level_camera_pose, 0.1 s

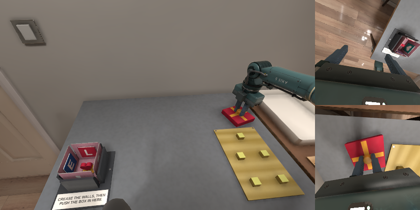R 378 466 506, 0 100 -1, 36 -1 -93, 22. L -449 269 186, 1 100 -1, 97 0 24, 110. Base. Camera 1303, 0 65 76, 100 0 0
R595616376500600499536499407022 L388567296501600499597500524110 B500500500

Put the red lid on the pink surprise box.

R591611375500600499535499406012
